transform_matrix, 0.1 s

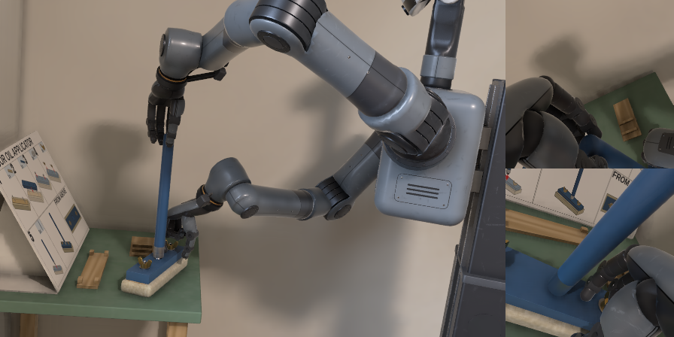R 554 20 65, 3 1 -100, 97 -25 3, 22, tips 17 20 123, 26 73 125, 6 44 75, -13 40 67. L 582 57 323, -2 1 -100, -60 80 2, 15, tips 16 -29 123, 25 -62 125, 6 -58 125, -13 -54 121. Base. Camera 93 1247 527, 23 -95 -19, -96 -26 11
right matrix: 0.253 0.967 0.032 0.554 0.967 -0.253 0.012 0.020 0.019 0.028 -0.999 0.065; gripper: 0.022; thumb: 0.017 0.020 0.123; index: 0.026 0.073 0.125; middle: 0.006 0.044 0.075; ring: -0.013 0.040 0.067
left matrix: -0.799 -0.601 -0.020 0.582 -0.601 0.799 0.014 0.057 0.007 0.023 -1.000 0.323; gripper: 0.015; thumb: 0.016 -0.029 0.123; index: 0.025 -0.062 0.125; middle: 0.006 -0.058 0.125; ring: -0.013 -0.054 0.121
base: 0.000 0.000 0.000

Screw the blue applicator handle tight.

right matrix: 0.250 0.968 -0.002 0.552 0.968 -0.250 0.004 0.019 0.004 -0.003 -1.000 0.052; index: 0.026 0.074 0.125
left matrix: -0.985 -0.173 -0.018 0.583 -0.173 0.985 0.016 0.055 0.015 0.019 -1.000 0.323; gripper: 0.001; thumb: 0.019 -0.047 0.118; index: 0.024 -0.050 0.121; middle: 0.006 -0.053 0.122
